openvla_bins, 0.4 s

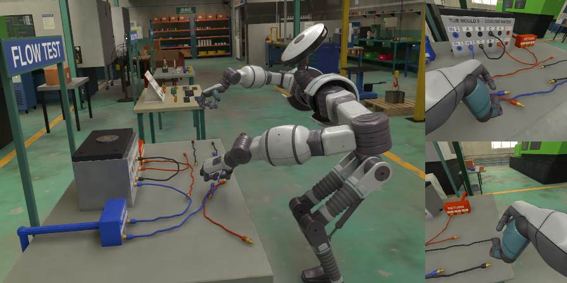R -30 -189 2322, -14 96 -26, -94 -5 33, 10, tips 24 37 133, 26 80 135, 9 54 93. L 18 157 1659, 10 63 77, 99 -3 -10, 10, tips 24 -37 133, 26 -79 136, 9 -54 93. Base. Camera 667, -5 -96 -28

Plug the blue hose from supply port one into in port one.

128 128 128 128 128 128 22 128 128 128 128 128 128 128 128 128 124 138 133 128 128 128 21 128 128 128 128 128 128 128 128 128 128 128 128
